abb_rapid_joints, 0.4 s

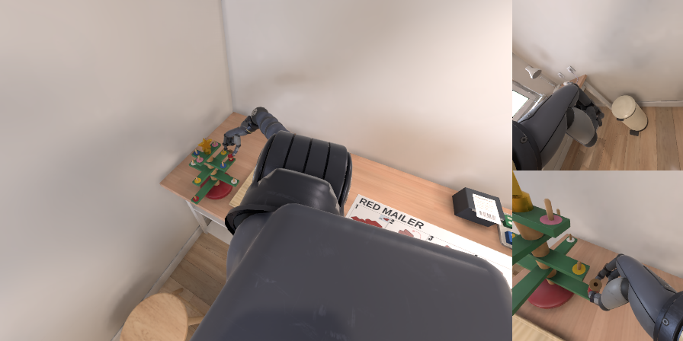R joints 1 47 30 46 84 -69 -47, 392 -629 115, 5 42 -91, 99 -13 0, 10, tips 15 30 124, 15 65 125, 7 45 62, -10 42 56, -22 42 51. L joints 10 79 -76 121 -28 -64 125, 338 410 118, 23 12 -97, -88 -41 -26, 0, tips 21 -44 80, 18 -48 125, 6 -43 74, -10 -40 66, -22 -39 60. Torso joints 881. Base. Head -71 52. Camera 75 -71 786, 20 -58 -79, -95 -32 0
T_ROB_R: MoveAbsJ [1.4,46.7,29.7,46.0,83.8,-69.3,-47.3], vmax, fine, tool0;
T_ROB_R: g_MoveTo 10.1;
T_ROB_R: Set_thumb [15.1,29.6,124.0];
T_ROB_R: Set_index [15.0,64.7,125.1];
T_ROB_R: Set_middle [6.9,44.8,62.4];
T_ROB_R: Set_ring [-10.4,42.2,55.7];
T_ROB_R: Set_little [-22.2,41.8,50.5];
T_ROB_L: MoveAbsJ [9.9,79.3,-76.0,120.6,-27.6,-64.5,125.0], vmax, fine, tool0;
T_ROB_L: g_MoveTo 0.0;
T_ROB_L: Set_thumb [21.4,-44.2,80.4];
T_ROB_L: Set_index [17.7,-47.8,124.6];
T_ROB_L: Set_middle [6.4,-43.4,74.3];
T_ROB_L: Set_ring [-10.1,-40.1,66.5];
T_ROB_L: Set_little [-22.4,-38.8,59.8];
Set_torso [881.3];
Set_base [0.0,0.0,0.0];
Set_head [-71.0,52.1];

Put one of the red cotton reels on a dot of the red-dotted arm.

T_ROB_R: MoveAbsJ [3.1,46.3,28.9,43.2,83.5,-68.7,-49.4], vmax, fine, tool0;
T_ROB_R: g_MoveTo 0.0;
T_ROB_R: Set_thumb [15.8,40.2,121.5];
T_ROB_R: Set_index [17.0,52.7,122.1];
T_ROB_R: Set_middle [6.9,44.8,62.3];
T_ROB_R: Set_ring [-10.6,42.4,55.6];
T_ROB_R: Set_little [-21.7,41.8,50.4];
T_ROB_L: Set_thumb [22.2,-44.8,80.8];
T_ROB_L: Set_index [16.8,-47.9,125.0];
T_ROB_L: Set_middle [6.1,-43.1,75.0];
T_ROB_L: Set_ring [-10.0,-40.1,66.4];
T_ROB_L: Set_little [-22.4,-38.8,59.7];
